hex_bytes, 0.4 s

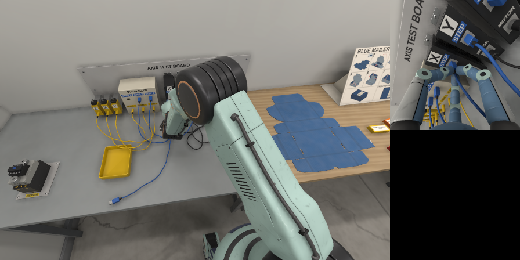R -121 572 605, -14 28 95, 3 96 -27, 6, tips 0 -11 144, 9 5 145, -10 6 145. Base. Head -8 54. Camera 1542, 0 81 59, 100 0 0

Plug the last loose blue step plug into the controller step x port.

802804782800800800C538007D380282F8178027CD81A804800800800800800
